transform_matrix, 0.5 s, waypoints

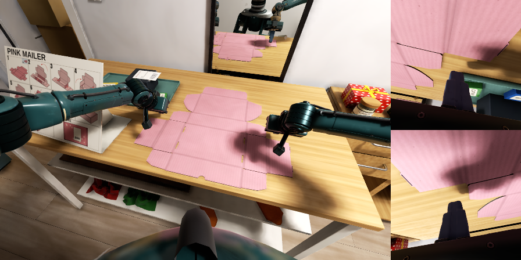R 576 -292 844, 58 -15 -80, 25 97 1, 0. L 689 139 844, 58 -16 -80, 26 97 -1, 0. Base. Head 0 45. Camera 111 0 1310, 71 0 -71, 0 -100 0
right matrix: -0.774 0.254 0.579 0.576 0.207 0.967 -0.148 -0.292 -0.598 0.005 -0.801 0.844; gripper: 0.000
left matrix: -0.773 0.259 0.579 0.689 0.201 0.966 -0.163 0.139 -0.601 -0.009 -0.799 0.844; gripper: 0.000
base: 0.000 0.000 0.000
head: 0.002 0.783

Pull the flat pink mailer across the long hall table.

right matrix: -0.738 0.253 0.625 0.591 0.199 0.967 -0.157 -0.296 -0.645 0.009 -0.764 0.812
left matrix: -0.737 0.261 0.624 0.705 0.192 0.965 -0.178 0.136 -0.648 -0.011 -0.761 0.812
base: 0.000 0.000 -0.001
head: 0.005 0.783
